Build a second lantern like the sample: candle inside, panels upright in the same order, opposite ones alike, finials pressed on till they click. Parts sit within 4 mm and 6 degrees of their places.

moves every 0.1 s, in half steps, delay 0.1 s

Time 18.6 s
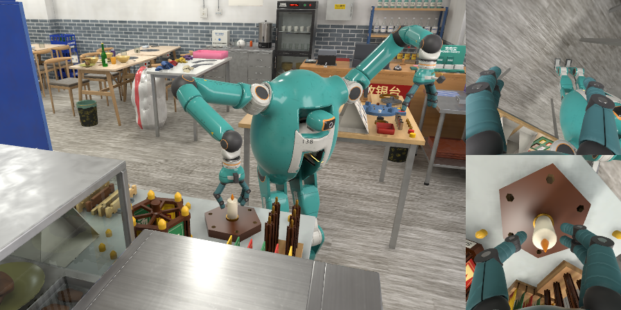C523 R499662532501600503593498537053t500464646i512535646m488535646e455572583 L683594602499600499407499463126t500575645i512426647m488426647e689537677

R500448500
R500458500t500499500
R500476500
R499490498
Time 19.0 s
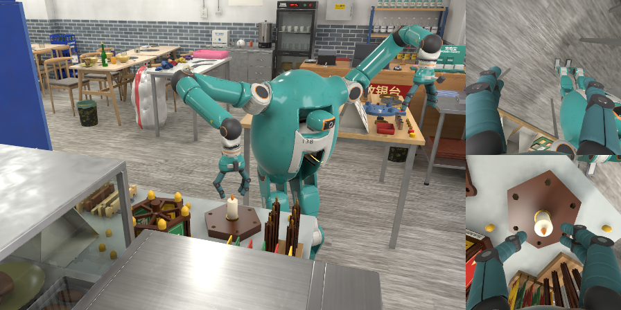C523 R499652532502600502593497537053t500464646i512535646m488535646e455569586 L683594602499600499407499463126t500575645i512426647m488426647e689537677

hold
hold
hold
R510490491500502500500t500505500i500495500m500495500
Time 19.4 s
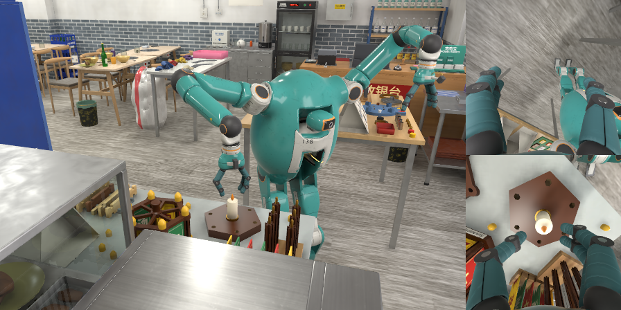C523 R499651531502600502593497537054t500464646i512535646m488535646e455569586 L683594602499600499407499463126t500575645i512426647m488426647e689537677

R521480481500504500500
R534468468498506501500t500505500i500495500
R543458456t500505500i500495500m500495500
R551448446501504502500t500505500i500495500m500495500e528522445
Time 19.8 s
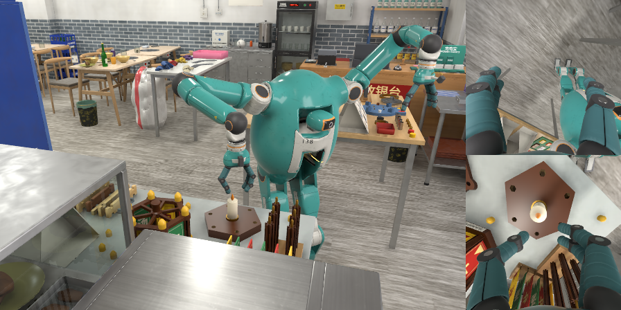C523 R506644525502600501594498534044t500469646i512530647m488530646e457573580 L683594602500600499407499463126t500575645i512426647m488426647e689537677

R556446440501506502500t500502500i500499500m500499500e540524434
R562448434498506501500t500509498i500494499m500494499
R562458434498506501500t500502500i500498500m500498500
R563460429497508502500t500507498i500495499m500495499
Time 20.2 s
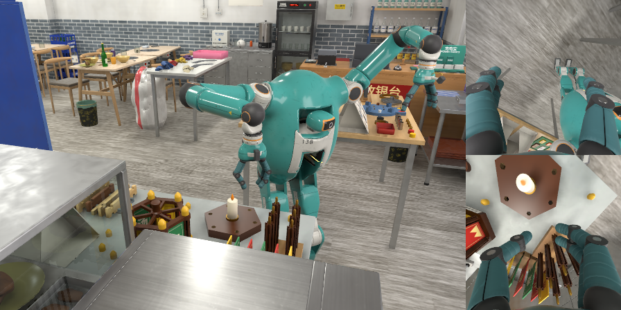C523 R518633511501600501595498530032t500476645i512525646m488525646e467578565 L683594602500600499407499463126t500575645i512426647m488426647e689537677

R563470429498508501500t500497501i500501501m500501501
R556482433498506501500
R547492441498504501500
R532506462498504501500
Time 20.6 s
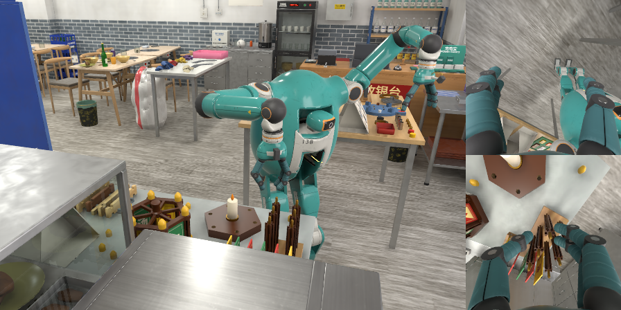C523 R530628496500600501597499525035t500474646i512525647m488525647e482582552 L683594602500600500407499463126t500575645i512426647m488426647e689537677

R515516480
R504514492497502499500
hold
R500500500
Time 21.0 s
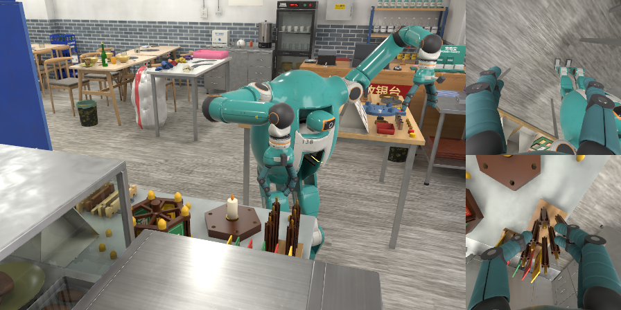C523 R532631493500600500597500524035t500473646i512525647m488525647e485583550 L683594602500600499407499463126t500575645i512426647m488426647e689537677

hold
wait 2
R498514504
R496528508
R496538505
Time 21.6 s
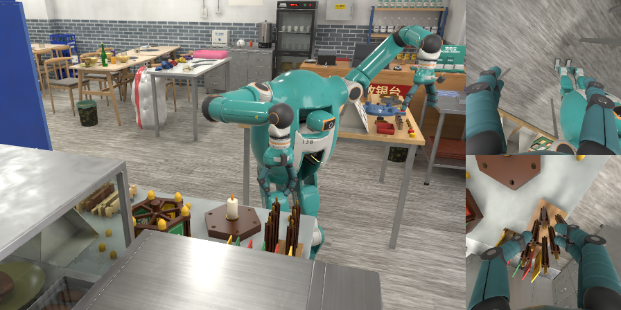C523 R532633494500600500597500524035t500473646i512525647m488525647e484585551 L683594602499600499407499463126t500575645i512426647m488426647e689537677

R497540502e495508503
R501542502
R501542502
R500542500
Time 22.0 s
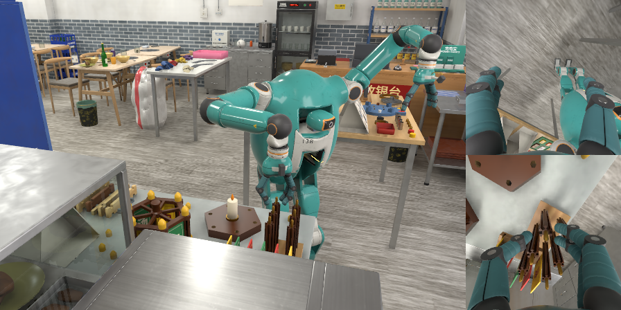C523 R532641495500600500597500524035t500473646i512525647m488525647e483587551 L683594603500600499407499463126t500575645i512426647m488426647e689536677

R500528500
R500516500
hold
hold
